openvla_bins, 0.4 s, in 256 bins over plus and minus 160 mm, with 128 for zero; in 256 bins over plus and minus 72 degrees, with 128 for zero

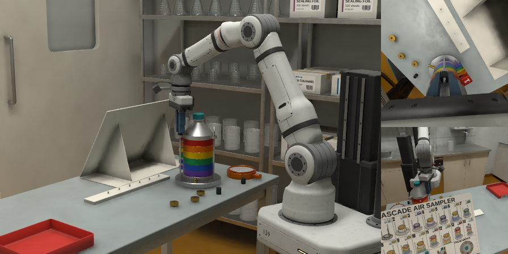R -35 7 2027, -1 98 21, -38 -19 91, 16. Base. Camera 621, 0 -98 -20

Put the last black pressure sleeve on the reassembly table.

128 115 125 128 128 128 21 128 128 128
